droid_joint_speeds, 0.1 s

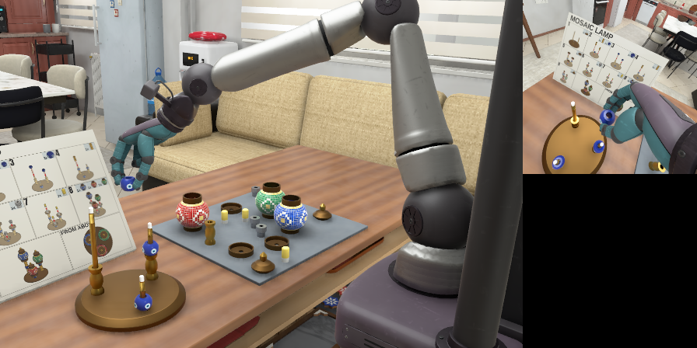R joints 27 32 54 94 -28 26 34, 596 200 227, -5 35 -93, 99 13 0, 25, tips 15 26 124, 24 66 125, 6 67 125, -10 42 56, -22 42 51. Torso joints 594. Base. Camera -220 772 566, 61 -73 -31, -76 -65 2

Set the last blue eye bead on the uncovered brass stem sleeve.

[-0.71, 0.09, -0.30, -0.33, -0.15, 0.14, 0.32, 0.89, 0.000, 0.000, 0.000, 0.000, 0.000, 0.000, 0.000, 0.000, 0.000, 0.000, 0.000, 0.000, 0.000, 0.000, 0.000, 0.000, 0.000, 0.000, 0.00]
